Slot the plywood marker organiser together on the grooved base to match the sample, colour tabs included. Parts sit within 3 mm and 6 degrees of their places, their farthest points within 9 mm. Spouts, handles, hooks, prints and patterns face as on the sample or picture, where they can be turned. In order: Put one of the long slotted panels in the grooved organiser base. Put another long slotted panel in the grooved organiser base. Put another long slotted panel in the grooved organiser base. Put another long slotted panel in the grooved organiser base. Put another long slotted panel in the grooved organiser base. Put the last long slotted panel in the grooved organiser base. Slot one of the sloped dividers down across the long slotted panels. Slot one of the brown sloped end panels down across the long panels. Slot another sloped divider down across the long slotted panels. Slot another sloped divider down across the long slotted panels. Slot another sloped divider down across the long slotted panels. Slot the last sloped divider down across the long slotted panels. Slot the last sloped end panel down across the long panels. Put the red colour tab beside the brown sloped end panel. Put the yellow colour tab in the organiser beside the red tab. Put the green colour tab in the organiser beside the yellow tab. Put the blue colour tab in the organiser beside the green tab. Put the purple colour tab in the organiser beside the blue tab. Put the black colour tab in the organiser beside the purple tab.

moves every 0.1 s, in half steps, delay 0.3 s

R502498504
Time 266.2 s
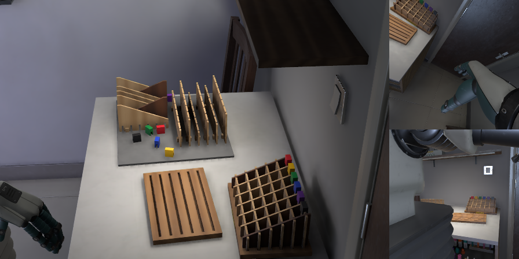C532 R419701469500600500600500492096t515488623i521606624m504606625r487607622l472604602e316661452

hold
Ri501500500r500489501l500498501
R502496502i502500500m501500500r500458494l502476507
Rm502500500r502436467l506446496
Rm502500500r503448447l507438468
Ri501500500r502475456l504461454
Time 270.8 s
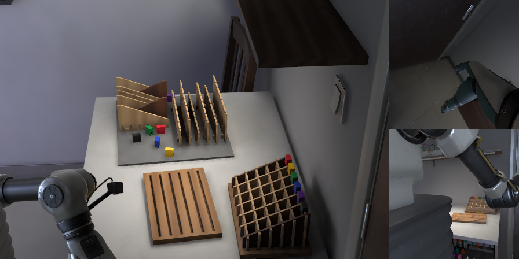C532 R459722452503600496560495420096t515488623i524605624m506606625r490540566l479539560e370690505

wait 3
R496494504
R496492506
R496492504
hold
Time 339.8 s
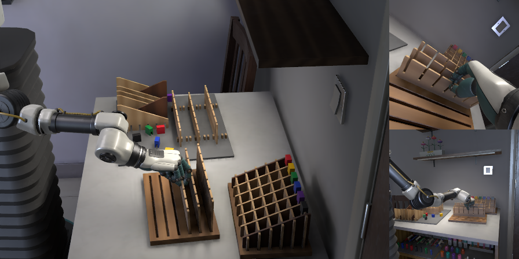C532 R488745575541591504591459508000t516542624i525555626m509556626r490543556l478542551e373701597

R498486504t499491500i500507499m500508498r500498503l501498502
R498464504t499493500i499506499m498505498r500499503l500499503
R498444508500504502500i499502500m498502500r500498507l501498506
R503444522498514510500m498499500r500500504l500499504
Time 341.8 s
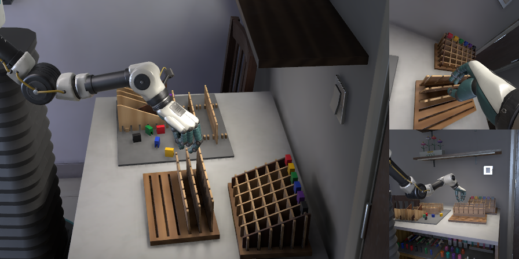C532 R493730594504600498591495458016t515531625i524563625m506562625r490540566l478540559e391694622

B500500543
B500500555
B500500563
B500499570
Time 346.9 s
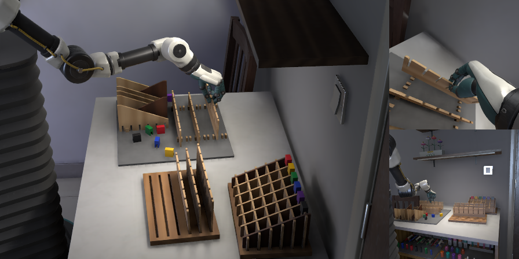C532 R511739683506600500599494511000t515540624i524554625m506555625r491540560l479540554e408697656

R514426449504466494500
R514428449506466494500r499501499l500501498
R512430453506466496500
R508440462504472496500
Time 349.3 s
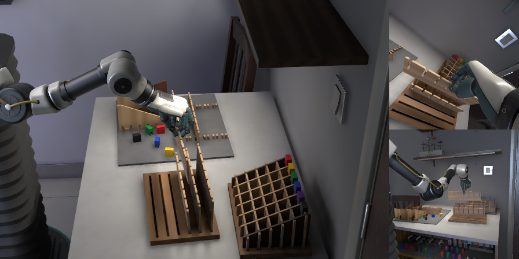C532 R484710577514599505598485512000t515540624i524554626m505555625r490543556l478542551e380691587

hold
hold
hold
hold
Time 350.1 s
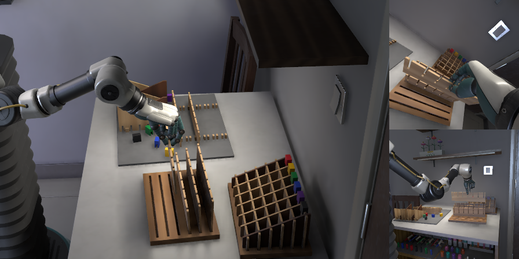C532 R482711573514599504598485509000t515540624i524554626m505555625r490543556l478542551e377691585

R496520504502500496500
R496548506504498492500t501517494i498491496m500491496
R496578504
R498592502502500496500
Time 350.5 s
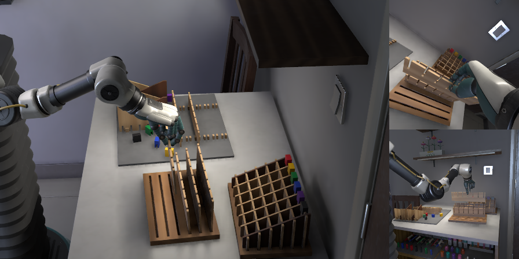C532 R482712573515599505598484509000t515540624i524554626m505555625r490543556l478542551e377692585

R498596502500500498500
R498590502
R498568504
R496548502
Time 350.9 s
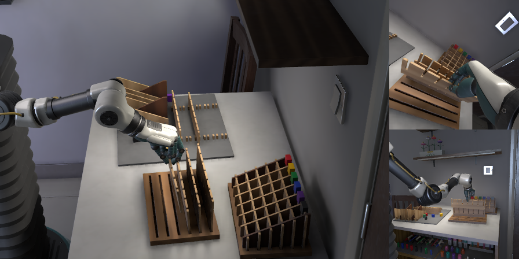C532 R482731573518598506598482510000t514540625i524553625m506555625r490543556l478542551e373696587

R496520500
hold
hold
hold
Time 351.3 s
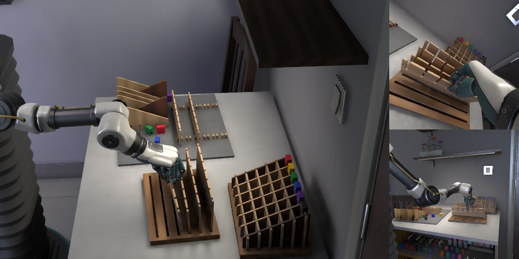C532 R482743573518598506598481510000t514540625i524553625m506555625r490543556l478542551e373697589

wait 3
R498496506496506502500
R500494506494512504500
R500494506
R498494502498504500500
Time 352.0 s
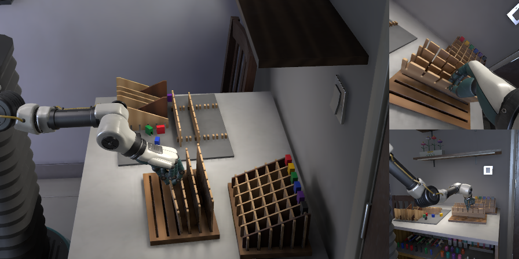C532 R482743573518598506598481510000t514540625i524553625m506555625r490543556l478542551e373697590

hold
hold
hold
hold
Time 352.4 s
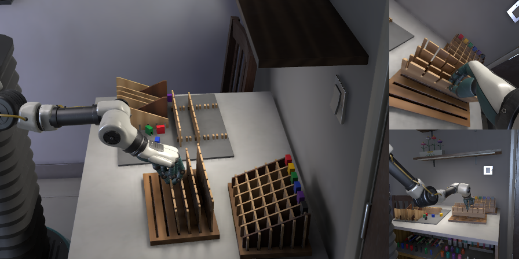C532 R482743574517599502598483505000t514540625i524553625m506555625r490543556l478542551e373698591

Rt503518493i497493497m500491495
hold
hold
R498500502498500500500
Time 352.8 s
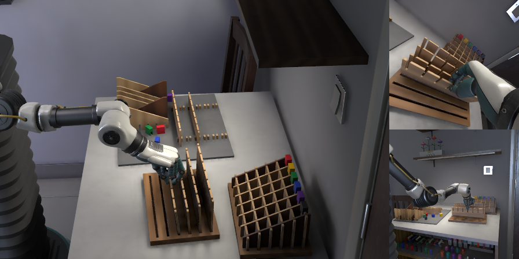C532 R482743574517599502598483505000t514540625i524553625m506555625r490543556l478542551e373698591

R498504502
R498504502
R498504502
R498502502
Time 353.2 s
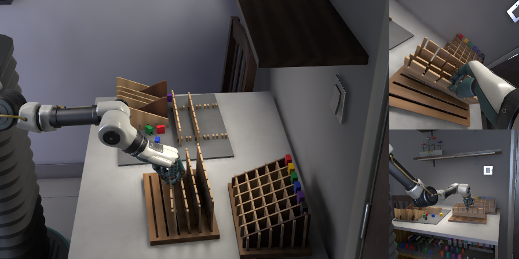C532 R482743574517599502598483505000t515540625i523554625m507555625r490543556l478542551e373698592

R498500502
hold
hold
hold
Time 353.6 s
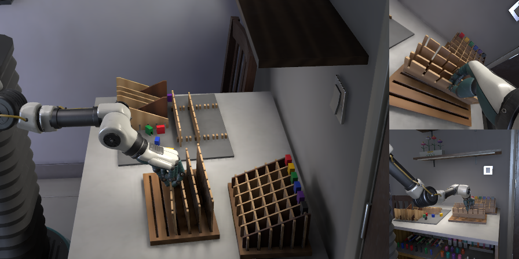C532 R482745574516599502599484505000t515540625i523554625m507555625r490543556l478542551e373698592

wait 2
R498492502502496500500
R498486502502492500500
R498482500502492502500t501517494
R496484500504492502500
R498488500
hold
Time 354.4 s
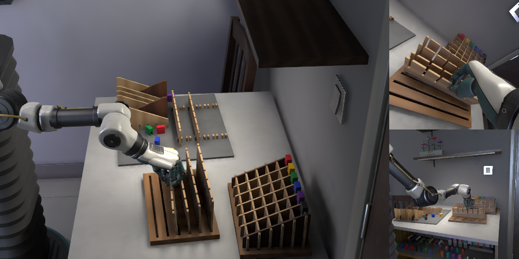C532 R482744574516599503598484508000t515540625i523554625m507555625r490543556l478542551e374697591

hold
hold
hold
hold
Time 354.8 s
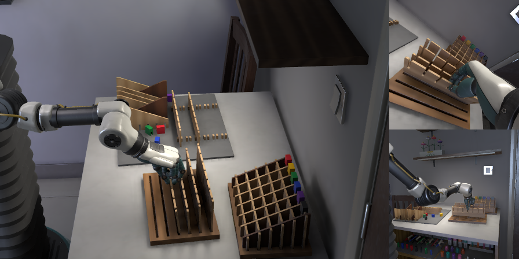C532 R482743574515599505598484511000t515540625i523554625m507555625r490543556l478542551e374696590

hold
R496500502498500500500
R496504502
R496506502
R496504502500502498500
R498502502
R498500502
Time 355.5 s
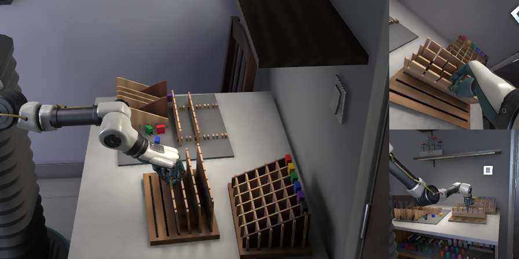C532 R482744574515599504598484511000t515540625i523554625m507555625r490543556l478542551e374696590

hold
hold
hold
hold
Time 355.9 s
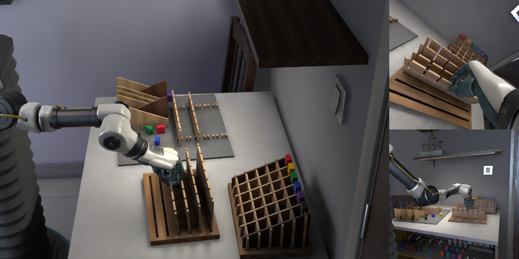C532 R482745574516599504598484510000t515540625i523554625m507555625r490543556l478542551e374697590

hold
R498500498502500500500t502524490i499489496m499488494
R500502496506500498500t502525488i498489495m499488493
R500506494508500494500
R498508494506500490500m498487493
R496512496501500488500
R494514498499500488500
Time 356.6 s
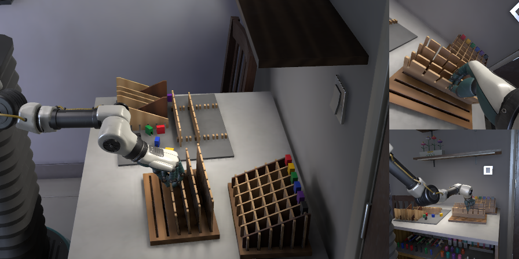C532 R482745573518598508598481509000t515541624i524554625m507555625r490543556l478542551e374696589

R494518498497500486500
R494520500495502484500t502523490i498487495
R492524502495502482500
R492524506495502482500
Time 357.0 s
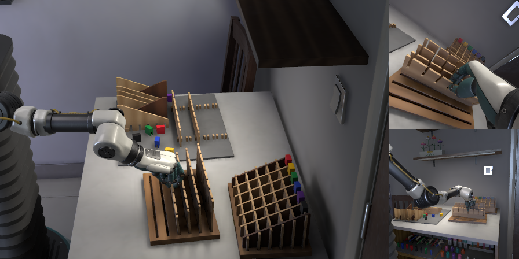C532 R482746573528596508595471509000t515542624i523555625m506556625r490543556l478542551e370698588

R494524506496500490500
R498524506496500496500
hold
R498516502498500502500t501522491m499485492
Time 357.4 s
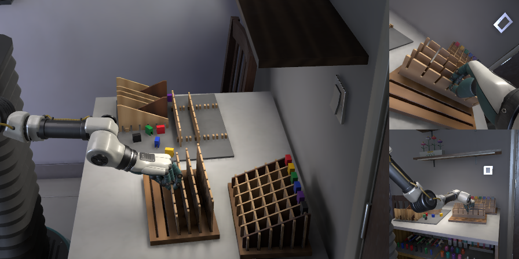C532 R482748574539592505592461509000t515542624i525555626m506556625r490543556l478542551e365702589

hold
hold
Rm497484491
hold
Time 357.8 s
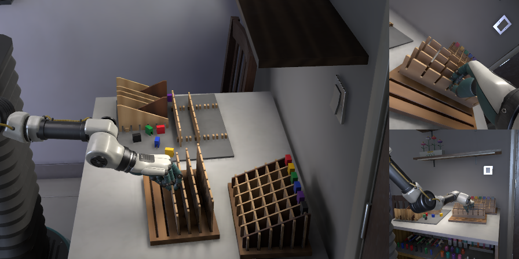C532 R482749574539592504591460510000t516542624i525556626m508556625r490543556l478542551e366702589

hold
R496514502500500504500t500511496i498493498m496491496
R494514502t499500500i499500500m499500500
R494512502500498504500t500498500i500502500m501502500
Rt500495500i500504499m501503499
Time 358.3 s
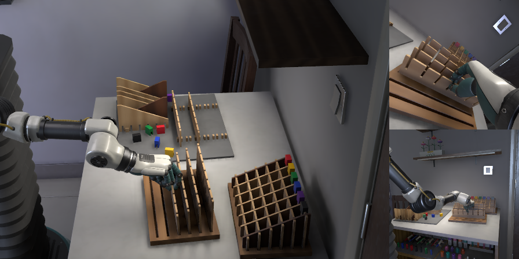C532 R482749574539592504591461510000t516542624i525556626m510556625r490543556l478542551e366702589

R498498502t500491500i500508500m500506499r500499502l500499501
R496488504t499490500i500506499r500498504l501497503
R496466504t499494501i499502500m498505500r500499503l500499504
R496448508500502502500m497501500r500499506l500499503
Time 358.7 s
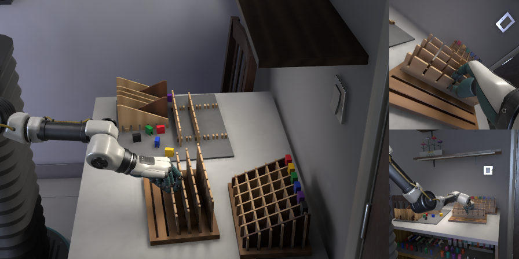C532 R481751573537593505592463510005t516539624i525560626m510560625r490543556l478542551e365702589

R499442522500512508500i499498500m498498500l500499506
R500448538499520516500m499497500r500499505
R500462546499526520500r500500502
R500474548499528520500r500500502
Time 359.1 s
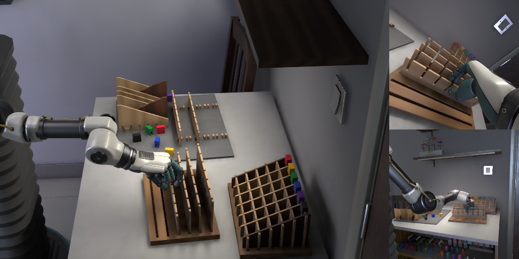C532 R481744574536593504593464509018t515532625i524563626m507565625r490541562l478540555e364703590

R500482548501528520500
R498482548501528522500
R498484546503526522500
R498484544503526520500
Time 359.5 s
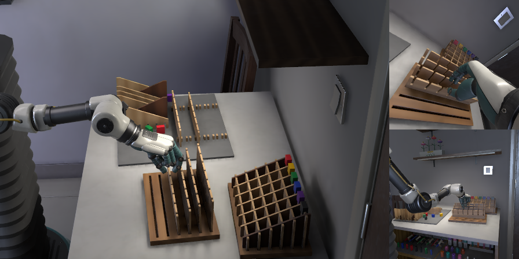C532 R481737583523597498597477491016t515532625i524562626m507562625r490540565l478539559e369703602

R498486538503522516500
R497488530503516512500
R499492516502508508500
hold
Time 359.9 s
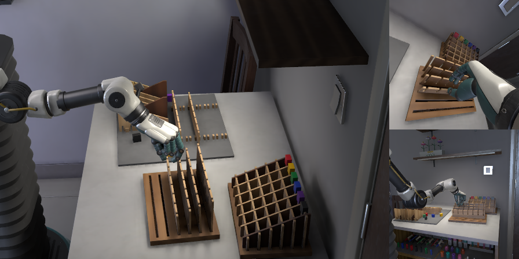C532 R480735593508600498595492472016t515532625i524562626m507562625r490540566l478539559e375700612

hold
hold
R498496502
B500501504
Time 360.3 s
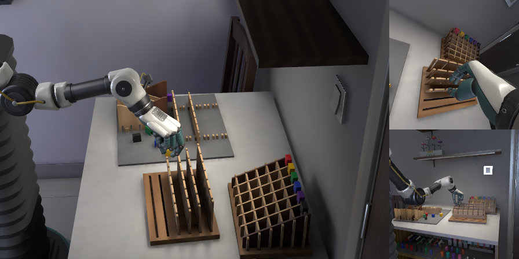C532 R480734595503600499594497466016t515532625i524562626m507562625r490540566l478539559e377699614

B498503515
B496506530
B494510546
B493513558
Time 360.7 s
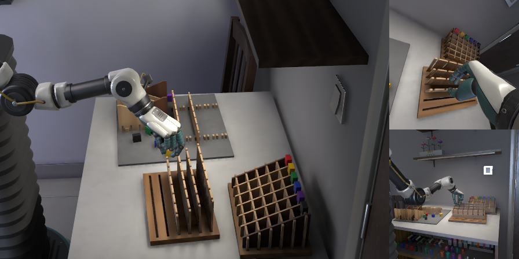C532 R481734597503600499594497467016t515532625i524562626m507562625r490540566l478539559e378699615

B491514566
B490515571
B490515572
B491514567
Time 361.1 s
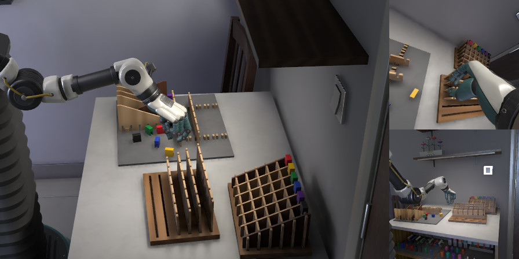C532 R485734625503600500598497481016t515532625i524562626m507562625r490540566l478539559e380699630

B492512560
B494510549
B496507534
B498504518
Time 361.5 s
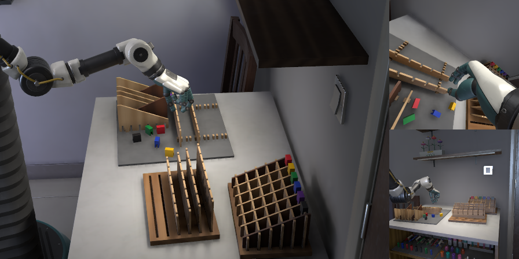C532 R484734665503600500600497501016t515532625i524562626m507562625r490540566l478539559e381699648

hold
hold
hold
hold
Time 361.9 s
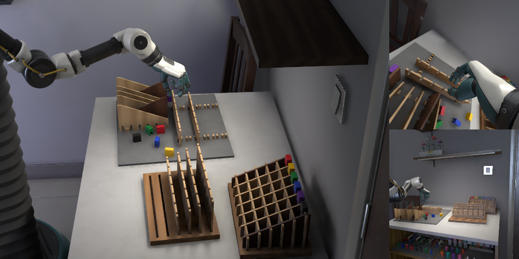C532 R481734682503600500599497510016t515532625i524562626m507562625r490540566l478539559e380699654

hold
R498510500500502498500
R500526496
R500532496
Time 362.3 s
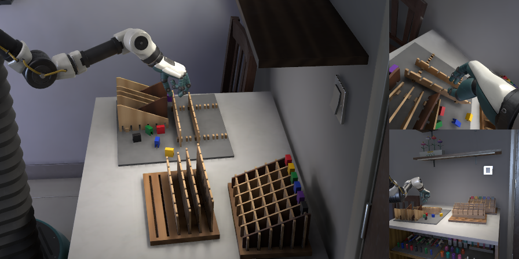C532 R482734681503600500599497510016t515532625i524562626m507562625r490540566l478539559e380699654

R500528498500500498500
R498516500
hold
hold
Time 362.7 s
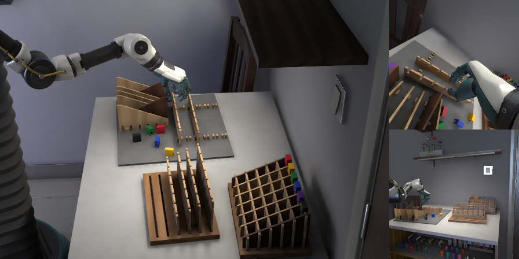C532 R482740680504600501599496509016t515532625i524562626m507562625r490540566l478539559e380699653

hold
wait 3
R498516498
R500534498
R498538498498502498500
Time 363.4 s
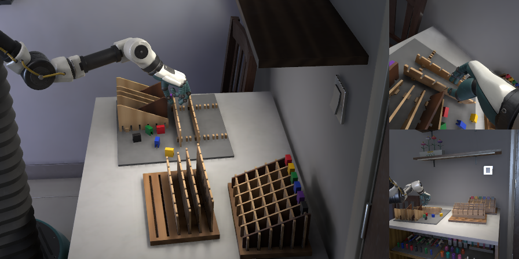C532 R482741680505600500599495509016t515532625i524562626m507562625r490540566l478539559e379700653

R498526500
R496516502
hold
hold
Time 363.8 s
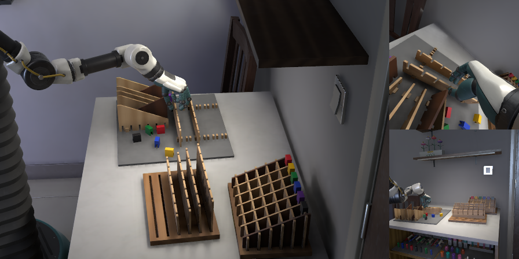C532 R482748680505600500600495509016t515532625i524562626m507562625r490540566l478539559e379700653

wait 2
Rt500507499i500494499m500495500
R498498500i500494499
Ri500495500m500495500
R498500500t500504500i500496500m500495500
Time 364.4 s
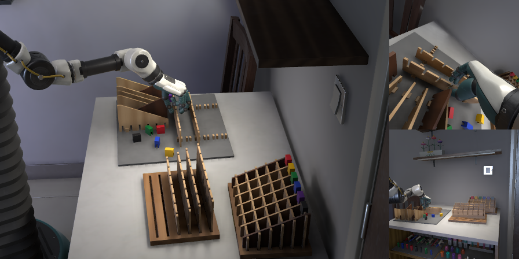C532 R482750680505600500599495508015t515532625i524562626m507562625r490540566l478539559e379700653

Rt500503500i500496500m500495500
Rt500499500i500495500m499500500
R498500500t500503499i499499500m499498499
Rt501510497i499497499m499496498r500500499l501500499
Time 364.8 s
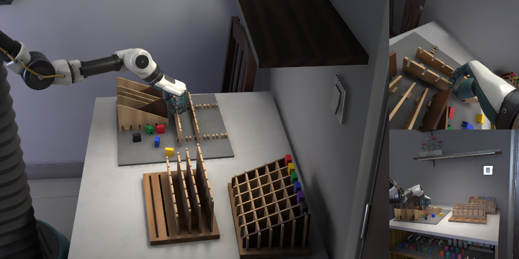C532 R482750680505600500599495509003t515538624i524556625m507556626r490540566l478539559e379700653

Rt502517494i498495497m500492496r500500497l501500497
R496494500t502518493i498493497m500492496
R496482500i498492497m499491496r500500497
R498468502t501516494r500500497l501501497
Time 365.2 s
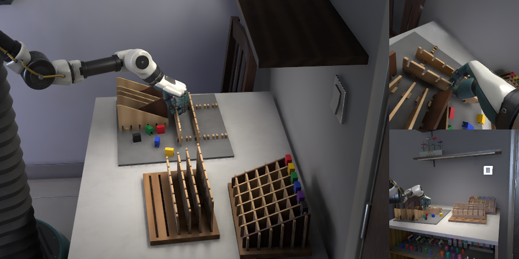C532 R482751680505600500599495508001t515539624i524554626m506555625r490540565l479539559e379699653

R498446502
R496426500500498500500r500500497
R498406498r500500497l500500498
R500396494500496500500
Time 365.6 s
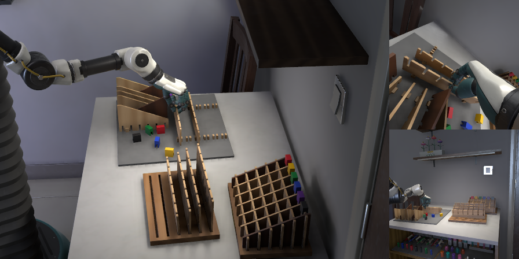C532 R482747680505600500600495508000t515540624i524554625m506555625r490540561l479539555e379700653

R503400478502488498500
R504418460504478496500r499501498l500501499
R508446444504470494500
R509472438504466494500
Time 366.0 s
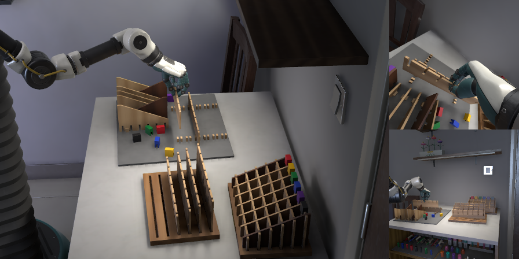C532 R482728679506600500599494511000t515540624i524554625m506555625r491540558l479540553e382698651

R509486436504464496500r500501499l500501499
R509486436506464496500
R506486448506470496500
R502490462506478496500t501516494r500501499
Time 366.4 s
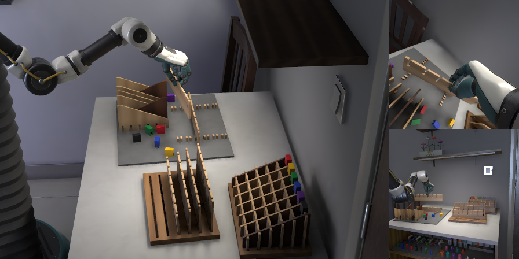C532 R485719667509599504594490532000t515540624i524554625m505555625r490541557l479541552e385698634

R501492480504488498500
hold
hold
hold
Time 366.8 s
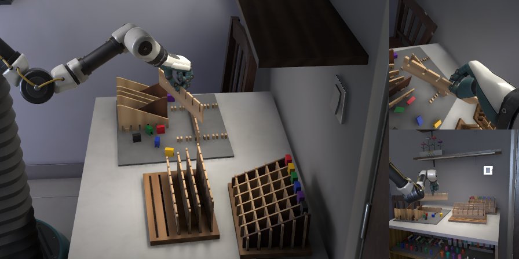C532 R486717657511599510586486550000t515540624i524554625m505555625r490542556l478542551e387696621

B500500499
B501498492
B503495478
B505491461
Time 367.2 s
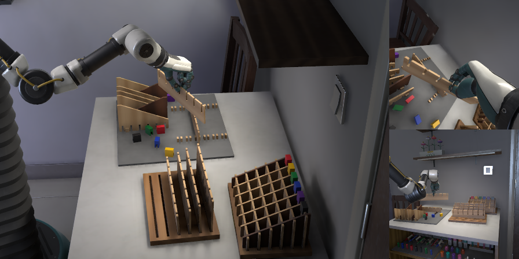C532 R487717657511599510585486550000t515540624i524554625m505555625r490542556l478542551e387696621

B506488448
B507486437
B508485431
B508484428
